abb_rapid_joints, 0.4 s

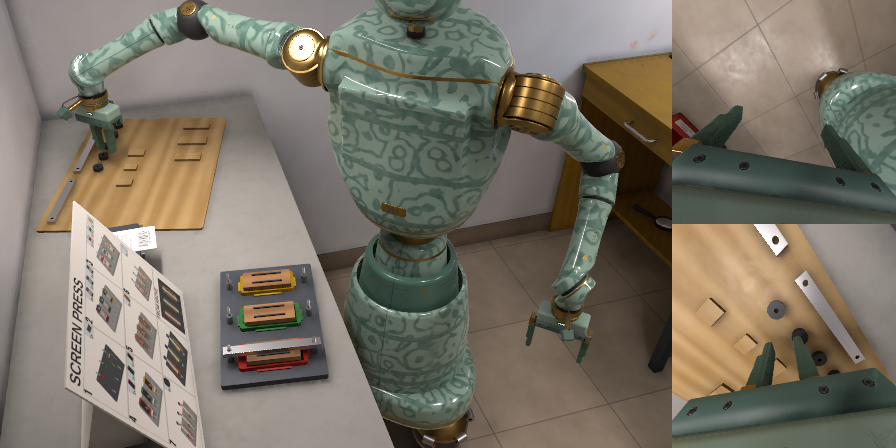R joints 56 101 -81 59 138 -78 -26, 228 -768 856, -1 0 -100, 1 -100 0, 27. L joints -41 27 5 97 43 -55 13, 84 406 527, 1 0 -100, 0 -100 0, 110. Torso joints 266. Base. Camera 1280 412 1744, -71 -35 -61, -44 90 0
T_ROB_R: MoveAbsJ [56.4,101.2,-80.7,58.7,138.5,-78.3,-25.7], vmax, fine, tool0;
T_ROB_R: g_MoveTo 27.1;
T_ROB_L: MoveAbsJ [-41.0,27.0,5.3,97.4,43.1,-54.8,12.7], vmax, fine, tool0;
T_ROB_L: g_MoveTo 110.0;
Set_torso [265.7];
Set_base [0.0,0.0,0.0];

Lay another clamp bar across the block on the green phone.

T_ROB_R: MoveAbsJ [56.4,101.3,-80.7,58.8,138.5,-78.3,-25.7], vmax, fine, tool0;
T_ROB_L: MoveAbsJ [-41.0,27.0,5.3,97.4,43.1,-54.6,12.6], vmax, fine, tool0;
Set_base [-57.3,-39.1,8.0];
